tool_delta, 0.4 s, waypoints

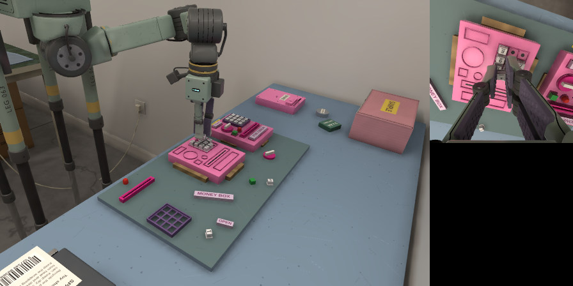R -12 366 659, 1 100 0, 31 0 95, 11. Base. Camera 451, 3 52 85, 100 -6 0

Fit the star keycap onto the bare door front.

R519535514499501531496 B500500500
